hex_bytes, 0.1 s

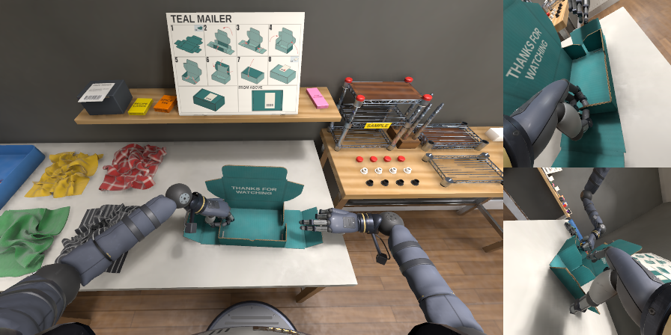R 218 672 291, -60 73 33, -80 -57 -19, 96, tips 16 -12 123, 24 105 125, 6 106 125, -10 40 66, -22 39 60. L -109 701 306, 0 99 -13, -95 -4 -31, 0, tips 15 -39 105, 19 -54 108, 6 -45 63, -10 -43 55, -22 -42 50. Base. Head 0 50. Camera 735, 0 77 64, 100 0 0

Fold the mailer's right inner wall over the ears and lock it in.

81184E87E800800800000800800800800800800800800800800800800800800800800800800800800800FF4800800800800800800800800800800800800800800800800800800800800
